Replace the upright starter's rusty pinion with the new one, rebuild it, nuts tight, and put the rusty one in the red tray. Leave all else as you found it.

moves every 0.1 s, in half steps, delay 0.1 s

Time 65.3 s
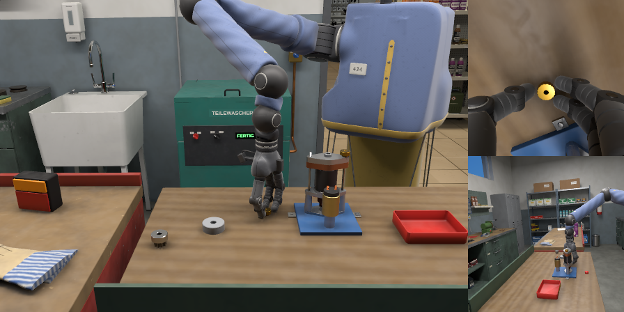C520 R521639520500600500554500584027t500473676i515522678m485522677e475501605

R503458501500508500500
R503436501500532500500
R503420501500558500500e497472521
R503406501500574500500e498466526
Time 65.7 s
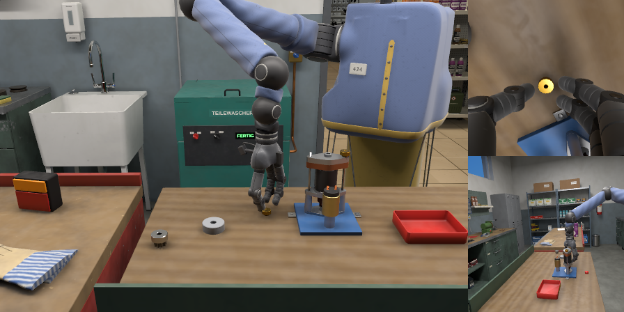C520 R521632520500600500562500579032t500472676i515527678m485527678e474498607

R503400501501578502500e500466522
R510396501503578501500e502468518
R521400498502578499500e512458511
R534406496502578499500e529436504
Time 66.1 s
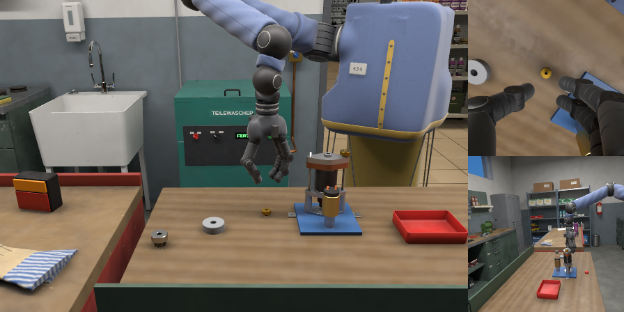C520 R521612520500600500594500535032t500472676i515527678m485527678e474490612

R550410495503580501500e533440495
R567418496501580502500e532456486
R576432495500578500500e541450482
R584442492502578499500e544454475
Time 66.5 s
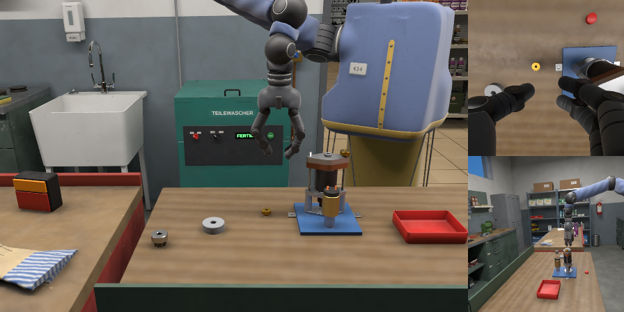C520 R530593520500600500598500479032t500472676i515527678m485527678e480478612

R591450492502580499500e538476467
R598462492502580499500e531496460
R601472492502580499500e532502454
R601484492500580500500e530512448
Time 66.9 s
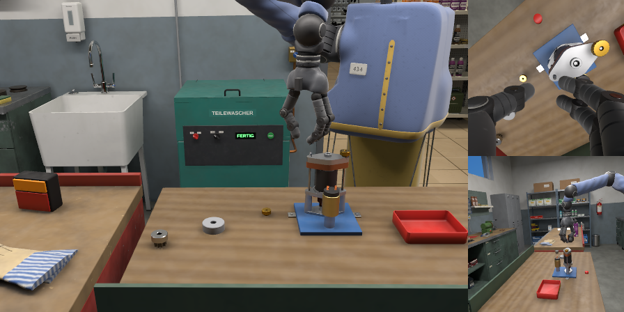C520 R549583518500600500571500429032t500472676i515527678m485527678e489470606

R598498492500578500500e535510448
R585514493499578498500e540496459
R564528495499576498500e529504464
R540538499499566498500e509526470
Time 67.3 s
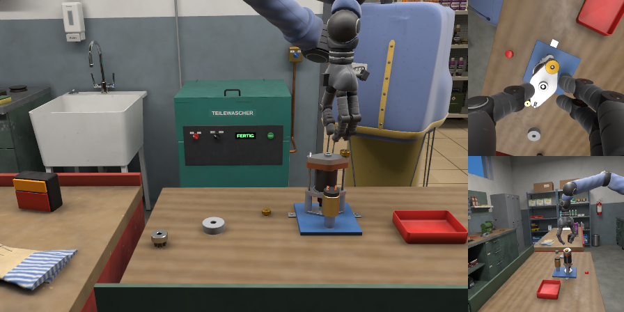C520 R568583516499600500521500402032t500472676i515527678m485527678e498470596

R519540499501548497500
R507534500501526497500
R503522501
R504514502
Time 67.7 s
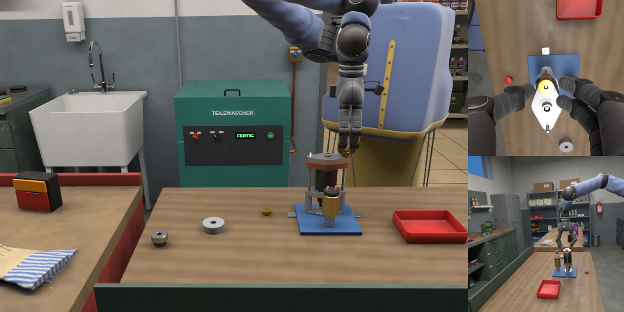C520 R573591516500600500485500401032t500472676i515527678m485527678e499475591

R506510501
R504506499
hold
hold
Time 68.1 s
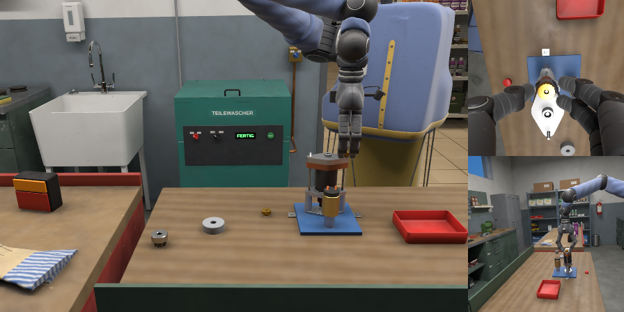C520 R573593516500600500485500401032t500472676i515527678m485527678e498477590

hold
Rt500504501i500496501m500494500
R503498501498498501500
R503498501498496501500t500504500i500496500
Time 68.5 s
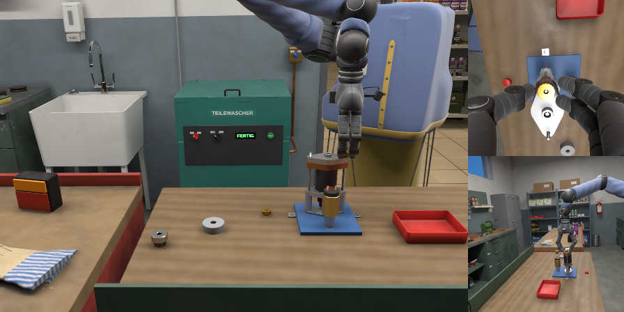C520 R573594516501600500485500401028t500474677i515525678m485524678e498477590

R503498501500496500500t500505500i500494500m500494500
Rt500501500i500494500m500494500
R503498501501498502500i500495500m500494500
R503498501501496502500i500494500m500498500
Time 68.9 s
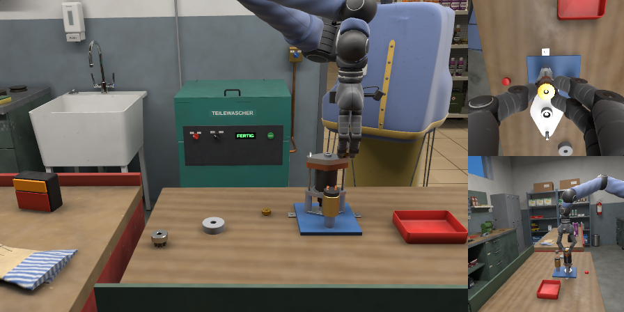C520 R573594516500600500488500401020t500476677i515519678m485518679e498477590

R503498501500496500500i500494500
R503498501500496500500i500498499m500500499
R504498502500494500500t500510496i500494497m500492497
R504498502500484500500t500518493i500489495m500486495
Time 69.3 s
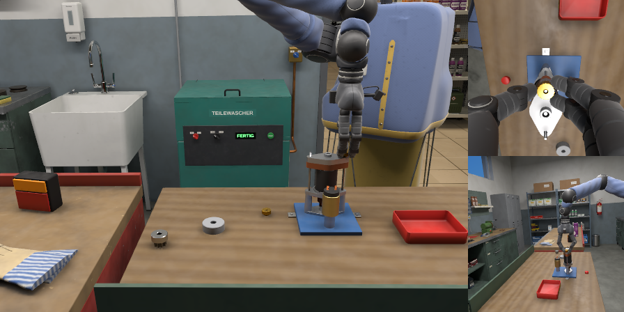C520 R573594516500600500491500400019t500476677i515516679m485517678e499477590

R503496501500466500500t500518493i500487495m500485495e504490502
R503496501500438500500
R503496501498414501500e511478505
R503496501498402501500t500518493i500486495m500485494
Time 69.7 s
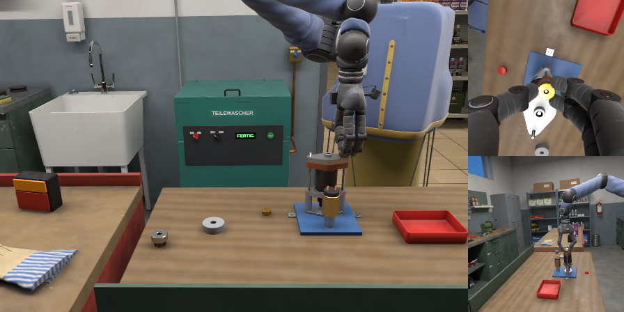C520 R573594516500600500523500403015t500478676i515515678m485516678e500475590

R503496501500400500500t500521492i500485494m500483493e515474504
R503496501500400500500t500523490i500483492m500481492
R503496501500398500500e518474505
R503496501500398500500
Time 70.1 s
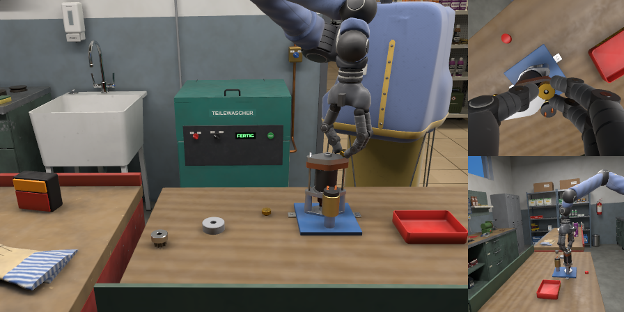C520 R573594516500600500576500435014t500478676i515515678m485515678e502469592

R504496499500400500500e519476504
R503496501498400501500
R504496502498400501500e519474504
R504498502500400500500
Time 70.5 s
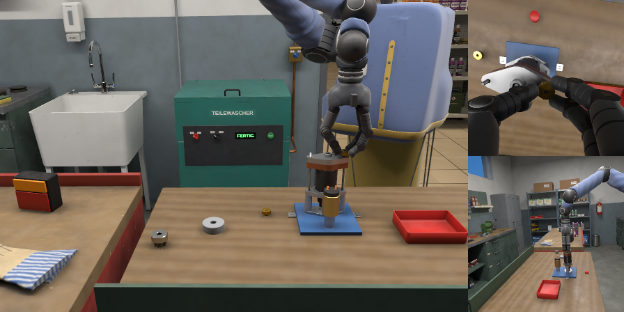C520 R573594516500600500599500511014t500478676i515515677m485515678e506464593

R503498501500398500500e522472504
R504496502500396500500
R504496502500396500500
R504498502500396500500e527474504
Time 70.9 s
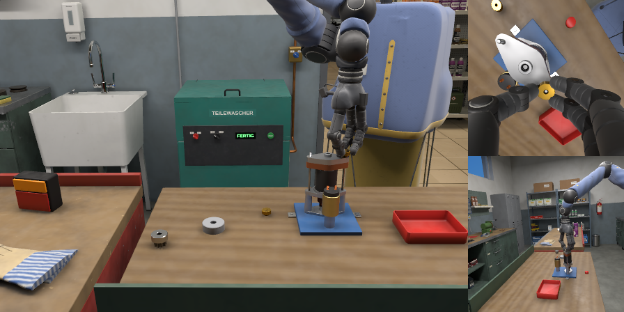C520 R573594516500600500566500575014t500478676i515514677m485515678e511457594

R504498502500396500500
R506496501498396501500
R504498502498396501500e528474503
R504498502500394500500
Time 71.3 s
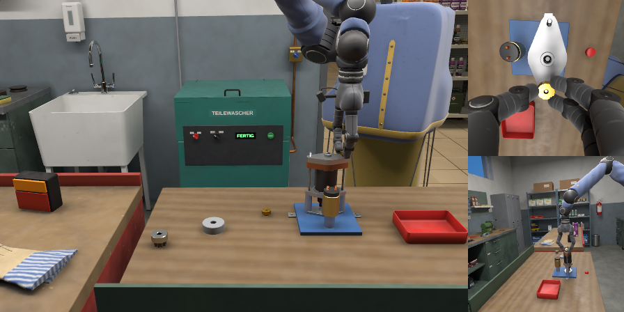C520 R573594516500600500506500600013t500478676i515515677m485514678e517452595

R504496502500396500500e534472501
R504498502500394500500
R504498502500396500500
R504498502500396500500e537476501
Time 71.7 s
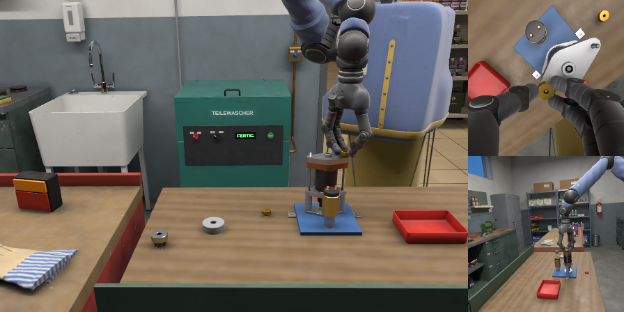C520 R573594516500600500428500570013t500478676i515515677m485514678e524445597

R504498502500396500500
R504498502498394501500
R504498502498394501500e539478500
R502498503500396500500
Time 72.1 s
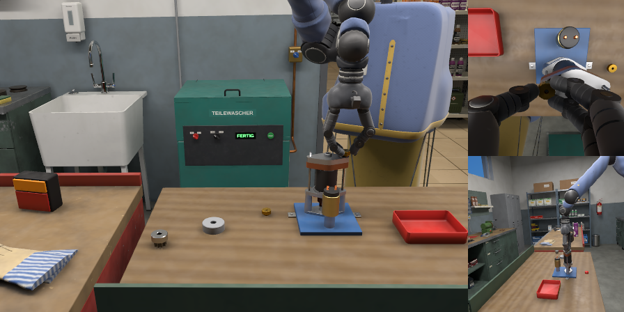C520 R573594516500600500400500501013t500479676i515515677m485514678e532439598

R503498501500396500500e543480500
R503498501500400500500
R504498502500434500500
R503498501500472500500
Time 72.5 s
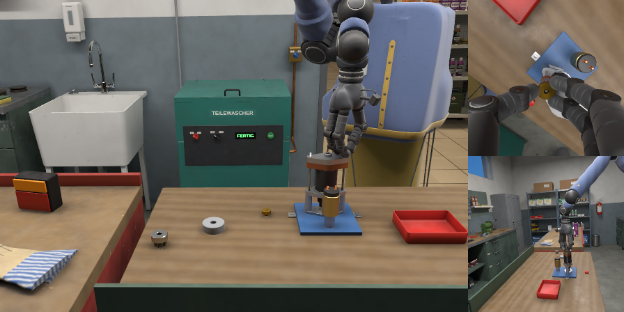C520 R573593516500600500420500441013t500479676i515515677m485514678e541434599

hold
Rt500521491i500484494m500484493
R503498501500502500500t500514495i500490496m500489496
R503496501t500505499i500496499m500496499
R503494501500504500500t500499500i500501500m500501500e481510496
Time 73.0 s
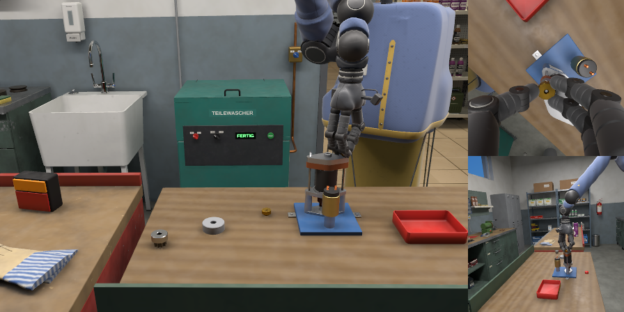C520 R573593516500600500428500431013t500479676i515515677m485514678e543434599

R504492502500506500500t500498500i500502500m500502500e470514498
R503488501500514500500t500497499i500503499m500502499e461520500
R503490501500544500500t500496499i500503499m500503499e432540495
R503494501500578500500t500496500i500507500m500509500e426548490
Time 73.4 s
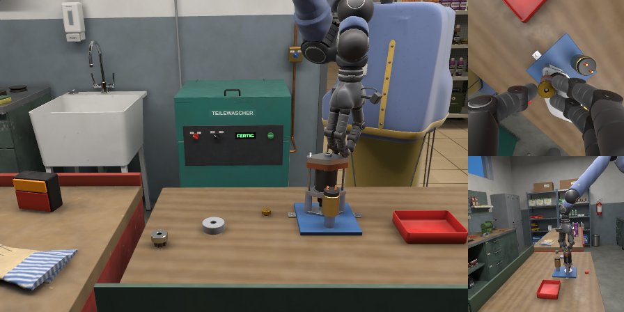C520 R573592516500600500424500435018t500476676i515517678m485517678e538435599

R503500501500598500500t500499501
R504498499501604502500t500500501i500505501
R506498501501604502500m500502500
R504498499501604502500e468530492
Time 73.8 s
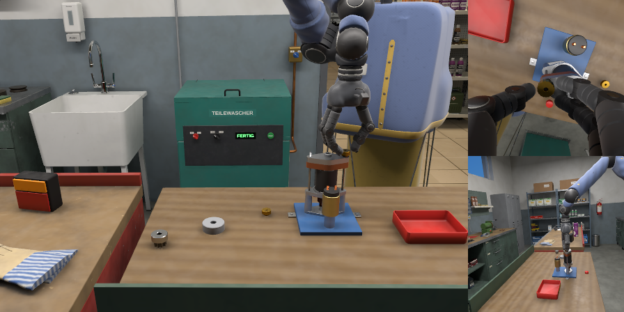C520 R573592516501600500401501484028t500473676i515523677m485524678e525444598

R503498501500602500500
R503498501500602500500
R503498501500602500500e470532491
R503498501500604500500
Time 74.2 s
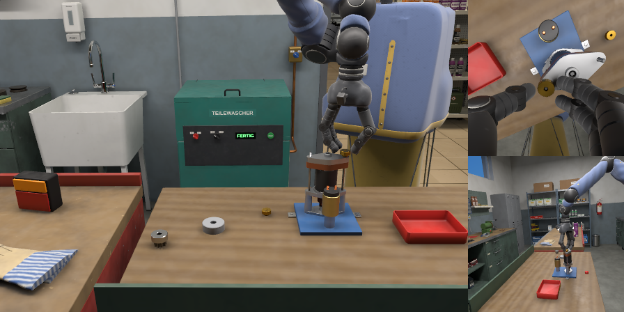C520 R573592516500600500422500563029t500473677i515525678m485525678e517450597

R503498501501604502500
R503498501501604502500e476532490
R504498499500602500500
R504498499500602500500e476530492
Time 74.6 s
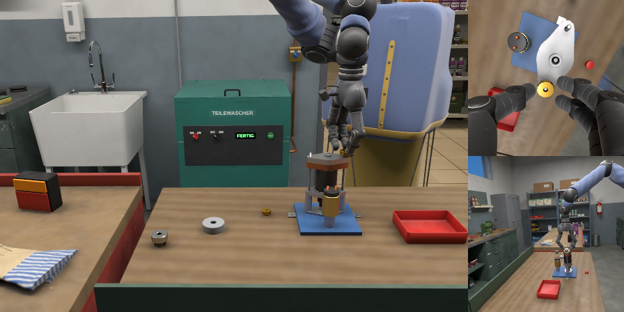C520 R573592516500600500477500597029t500473677i515525678m485525678e512456595

R504498502500602500500
R504498502500602500500e479530490
R503500501500602500500
R503498501500602500500e482532491
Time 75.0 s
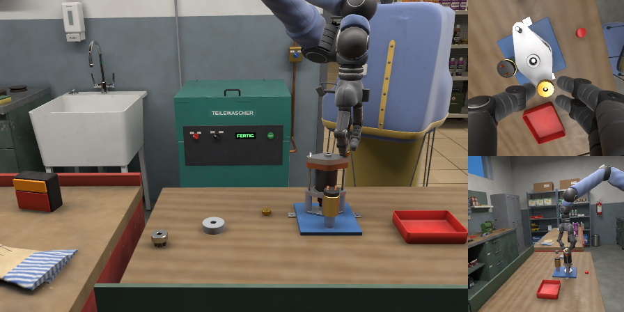C520 R573592516500600500557500582029t500473677i515525678m485525678e507462594

R503498501502598499500
R504498499502592499500e495512496
R503498501501594502500
R506498501501600502500e491518494
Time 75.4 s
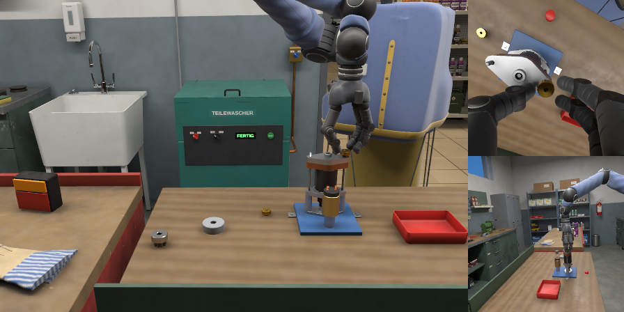C520 R573592516501600500597499525029t500473677i515525678m485525678e504467593

R503498501500604500500
R502498499500602500500e481530493
R503498501500604500500
R504498499500604500500e486528493
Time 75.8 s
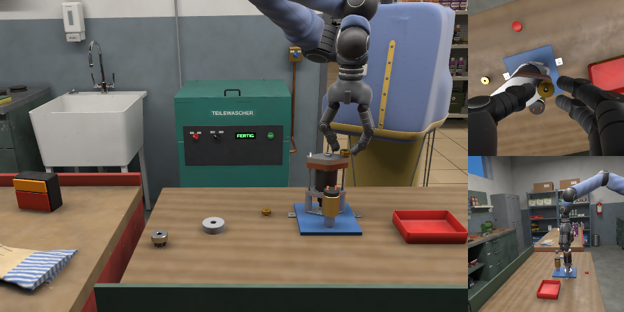C520 R573592516500600500589500454029t500473677i515525678m485525678e501471592

R503498501500602500500
R503496501500600500500e487526495
R502500503500594500500
R503498501500562500500
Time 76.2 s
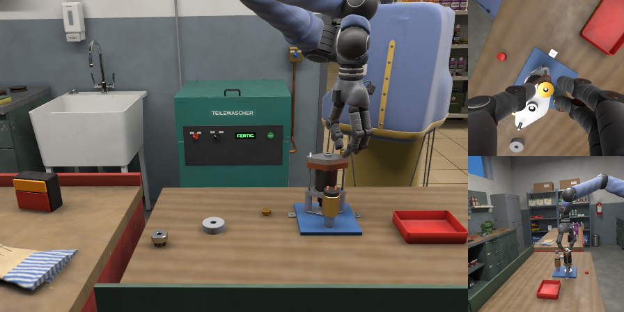C520 R573592516500600500543500410029t500473677i515525678m485525678e498477590

R503498501500526500500
hold
hold
R506504501500498500500t500504500i500497500m500497500e506494498
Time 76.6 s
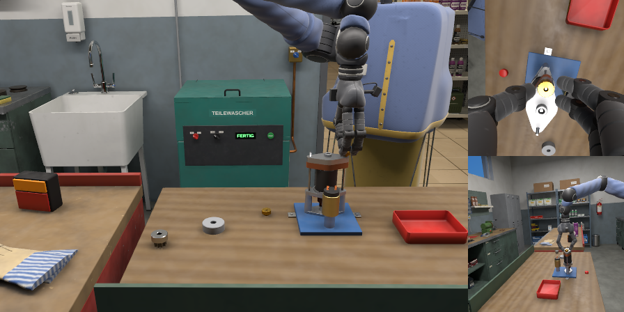C520 R573592516500600500507500400029t500473677i515525678m485525678e497479590

R503510501500496500500t500505500i500495500m500495500e512486499
R503508501501496502500t500505500m500495500e513480501
R503502501500496500500t500501500i500495500m500495500e509482503
R503498501500496500500i500495500m500495500e505488504
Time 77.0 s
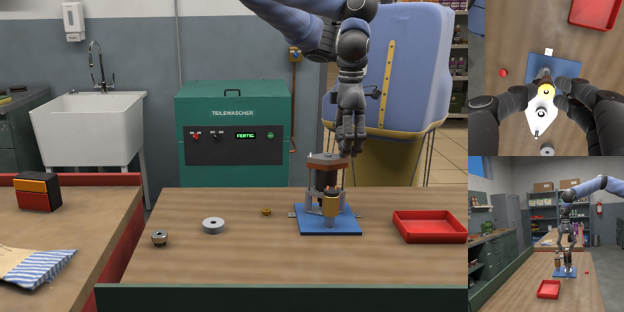C520 R573594516500600500509500400022t500477677i515521678m485521678e499476590

R503498501500496500500t500500499i500495500m500495500
Ri500495500m500499500
R503498501500494500500t500505499i500497499m500497499
R503498501500482500500t500515495i500492496m500490496
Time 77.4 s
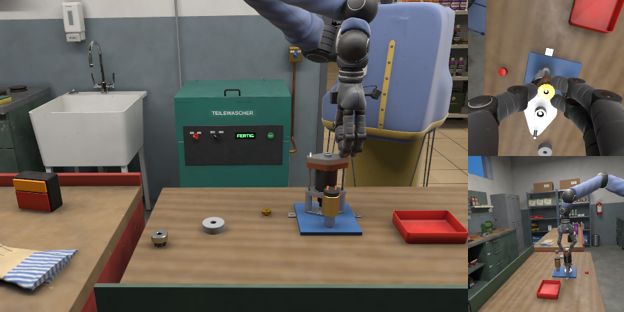C520 R573593516500600500511500401019t500476677i515517678m485518679e500474591

R503498501500466500500t500519493i500488495m500487495
R503498501500440500500e507486503
R503496501500416500500t500520491i500487494m500486494
R503496501500404500500t500522490i500485493m500484493e515476504
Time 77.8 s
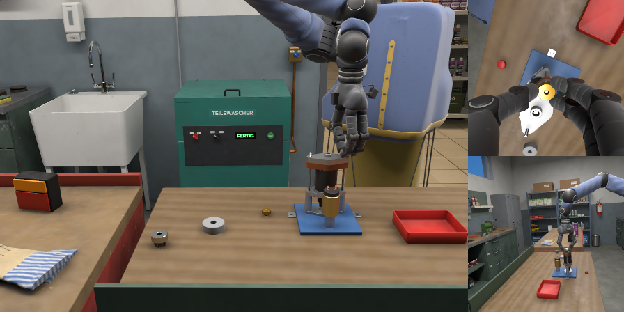C520 R573594516500600500535500406015t500478676i515515678m485517678e501472591

R503498498498404501500t500523490i500484493m500482493
R503496498498406501500e506490501
R504496499500404500500i500486494m500483493
R504496499500402500500
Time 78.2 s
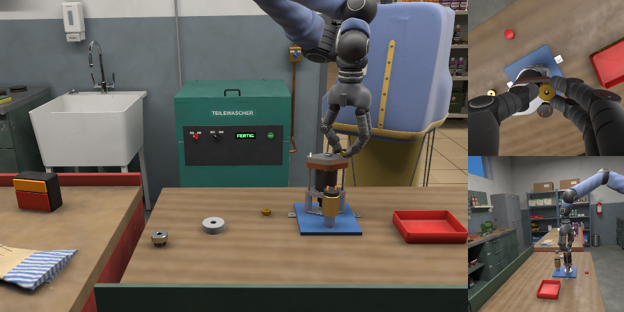C520 R573594516500600500587500450013t500479676i515514677m485516678e504468592

R504496499500402500500e516478506
R504496499500400500500
R504496499500398500500e521474505
R506496501500398500500
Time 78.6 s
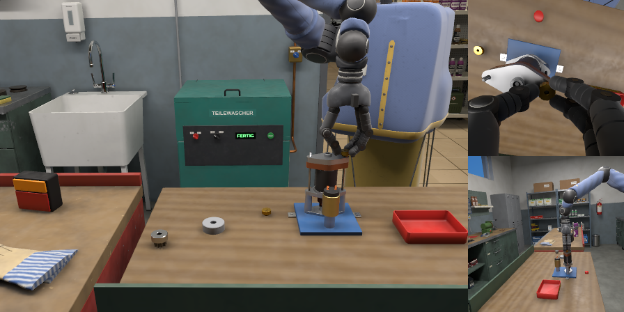C520 R573594516500600500598500519013t500479676i515514676m485516678e507464593

R506496501500398500500e522472504
R506498501500398500500
R506496501500396500500e525470505
R507496503500396500500
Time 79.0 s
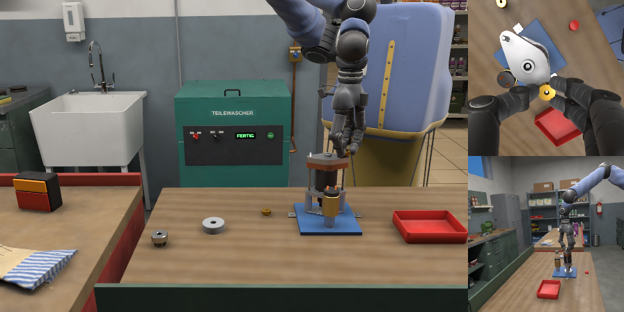C520 R573594516500600501560499580013t500479676i515514676m485516677e512458594

R507498503500394500500e527472504
R507498503499394498500
R505496504499396498500e528472505
R505498504500394500500
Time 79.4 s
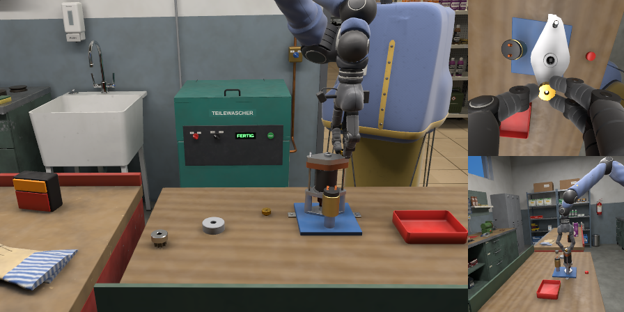C520 R573594516500600500489500599013t500479676i515514676m485516677e517451595

R505498504498394501500
R505498504500396500500e532474505
R503498505500396500500
R503498505500396500500
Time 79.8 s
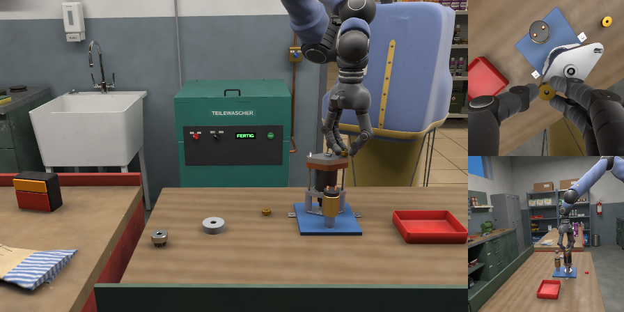C520 R573594516500600500430500571013t500479676i515514676m485516677e524445596

R503498505500394500500e536476503
R502498503500394500500
R502498503500394500500e542476501
R502498503500396500500
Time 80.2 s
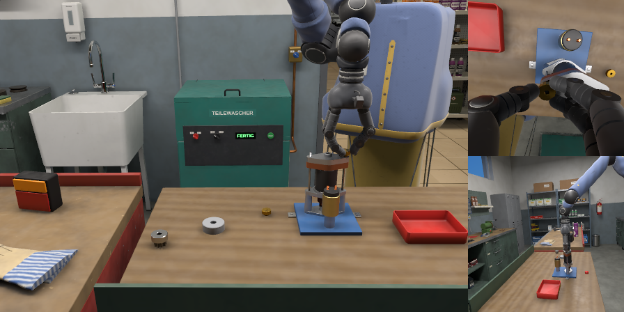C520 R573594516500600500400500494013t500479676i515514676m485516677e533439597

R502498503500396500500
R502498503500396500500e543480500
R501498502500424500500
R501498502500466500500i500487495m500482492
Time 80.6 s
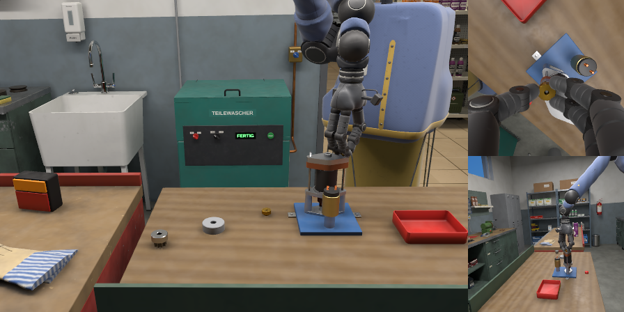C520 R573594516500600500431500427013t500479676i515514676m485516677e542434598

hold
hold
R501496502t500515494i500491497m500488495
R501494502500504500500t500504499i500498499m500497499
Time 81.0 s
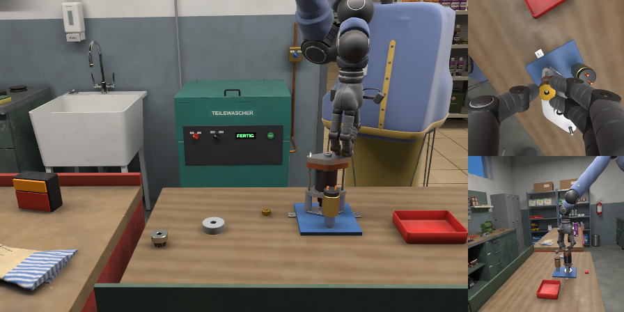C520 R573593516500600500443500418013t500479676i515514677m485516677e544433599

R501492502500508500500t500499500i500501500m500501500
R501488502500516500500t500498500i500502500m500502500
R503490501501548502500t500497500i500503500m500503500e428540493
R503494501501584502500t500496500i500506500m500506500e393564488
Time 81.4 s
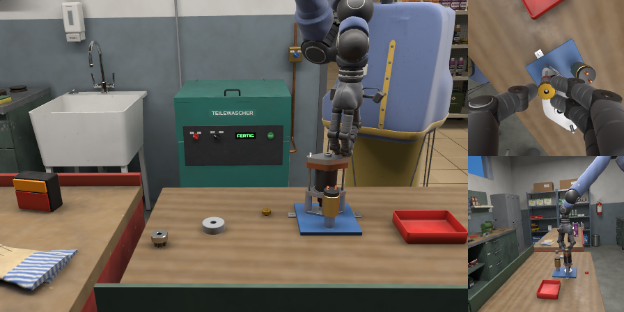C520 R573593516500600500439500421018t500477676i515516677m485518678e542433599

R500500500500602500500t500497500i500507500m500506500
R503500501500604500500t500499500i500506501m500505500
R507498500500604500500i500504501
R507496500501604502500e467530491
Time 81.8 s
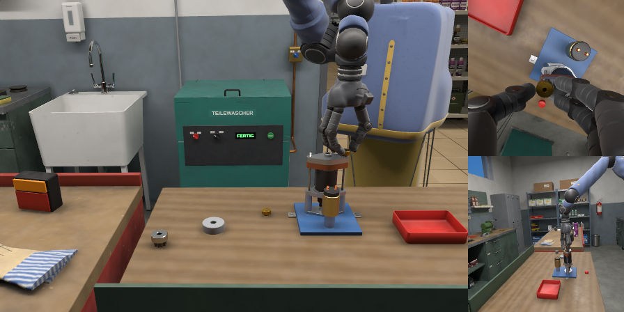C520 R573592516500600500403500476027t500474676i515523677m485524678e525443598

R503498501501604502500
R503498501500604500500i500501500
R501500502500604500500e468532492
R503498501500604500500
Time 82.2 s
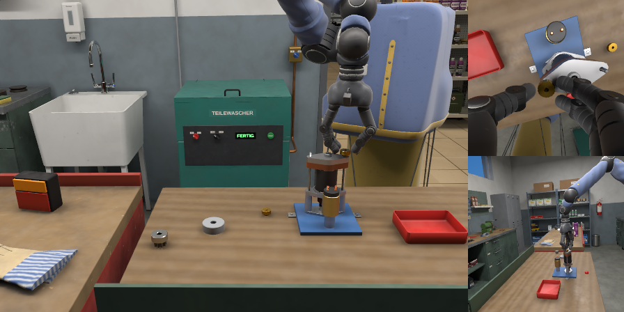C520 R573592516500600500413500549028t500474676i515524678m485525678e518450596

R506498501500604500500
R506498501500604500500e472534490
R503498501501604502500
R503498501501602502500e479530490
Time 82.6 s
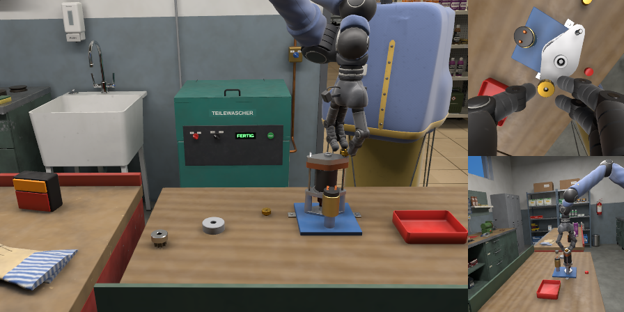C520 R573592516501600500461500592028t500474676i515525678m485525678e512456595

R503498501500604500500
R503498501500604500500e476532492
R503498501500604500500
R504498499500604500500e482530491
